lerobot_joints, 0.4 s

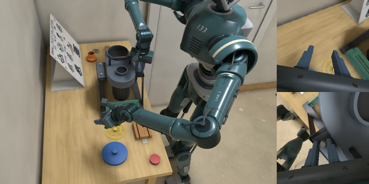R joints 92 33 -108 128 -101 77 29, 318 -99 222, 3 -3 -100, 92 -40 4, 19. L joints 70 52 -95 97 -113 25 9, 550 153 186, 51 -51 -69, -71 -71 0, 45. Torso joints 491. Base. Camera 598 860 1084, -20 -67 -72, -97 22 6
{"right_j1.pos": 91.7, "right_j2.pos": 33.4, "right_j3.pos": -108.2, "right_j4.pos": 127.9, "right_j5.pos": -101.3, "right_j6.pos": 77.3, "right_j7.pos": 29.3, "right_grip.pos": 17, "left_j1.pos": 69.9, "left_j2.pos": 51.7, "left_j3.pos": -95.2, "left_j4.pos": 97.5, "left_j5.pos": -112.6, "left_j6.pos": 25.1, "left_j7.pos": 9.1, "left_grip.pos": 41, "t1.pos": 490.6, "forward.pos": 0.0, "left.pos": 0.0, "turn_left.pos": 0.0}

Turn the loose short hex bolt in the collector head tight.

{"right_j1.pos": 94.4, "right_j2.pos": 32.4, "right_j3.pos": -111.2, "right_j4.pos": 127.7, "right_j5.pos": -100.3, "right_j6.pos": 74.9, "right_j7.pos": -19.4, "right_grip.pos": 17, "left_j1.pos": 69.7, "left_j2.pos": 51.5, "left_j3.pos": -95.3, "left_j4.pos": 97.3, "left_j5.pos": -112.7, "left_j6.pos": 25.0, "left_j7.pos": 9.1, "left_grip.pos": 41, "t1.pos": 492.0, "forward.pos": 0.0, "left.pos": 0.1, "turn_left.pos": 0.0}
